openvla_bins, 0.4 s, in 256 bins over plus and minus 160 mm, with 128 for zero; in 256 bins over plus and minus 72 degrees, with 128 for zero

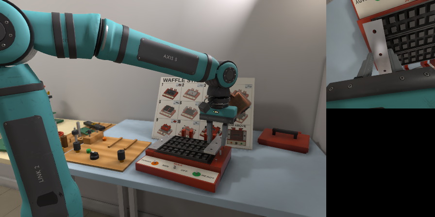R 182 109 689, 2 97 25, -86 -11 50, 36. Camera 368, -2 -97 -24

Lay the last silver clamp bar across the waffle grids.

131 131 127 128 127 128 29
